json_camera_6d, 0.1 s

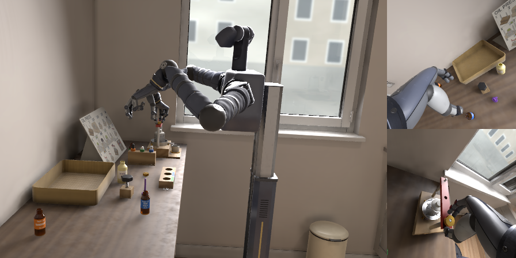R -202 -45 2260, -5 97 22, 48 -17 86, 33, tips 14 22 124, 24 71 125, 6 70 125, -10 42 59, -22 40 53. L -210 -52 1572, -5 97 22, 100 5 3, 73, tips 15 -3 125, 24 -91 126, 7 -91 125, -10 -40 66, -22 -39 60. Base. Camera 682, 6 -97 -22
{"right": {"position": [-0.202, -0.045, 2.260], "rotation": [-0.876, -0.150, 0.459, 0.480, -0.169, 0.861], "gripper": 0.033, "thumb": [0.014, 0.022, 0.124], "index": [0.024, 0.071, 0.125], "middle": [0.006, 0.070, 0.125], "ring": [-0.010, 0.042, 0.059], "little": [-0.022, 0.040, 0.053]}, "left": {"position": [-0.210, -0.052, 1.572], "rotation": [-0.017, -0.224, 0.974, 0.999, 0.046, 0.027], "gripper": 0.073, "thumb": [0.015, -0.003, 0.125], "index": [0.024, -0.091, 0.126], "middle": [0.007, -0.091, 0.125], "ring": [-0.010, -0.040, 0.066], "little": [-0.022, -0.039, 0.060]}, "base": [0.000, 0.000, 0.000]}

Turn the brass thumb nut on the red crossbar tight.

{"right": {"position": [-0.202, -0.045, 2.260], "rotation": [-0.968, -0.103, 0.228, 0.245, -0.202, 0.948], "gripper": 0.034, "thumb": [0.015, 0.022, 0.125], "index": [0.024, 0.071, 0.125], "middle": [0.006, 0.071, 0.126], "ring": [-0.010, 0.039, 0.063], "little": [-0.021, 0.039, 0.057]}, "left": {"position": [-0.210, -0.052, 1.572], "rotation": [-0.016, -0.224, 0.974, 0.999, 0.046, 0.027], "gripper": 0.073, "thumb": [0.015, -0.002, 0.125], "index": [0.024, -0.091, 0.126], "middle": [0.007, -0.091, 0.125], "ring": [-0.010, -0.040, 0.066], "little": [-0.021, -0.039, 0.059]}, "base": [0.000, 0.000, 0.000]}
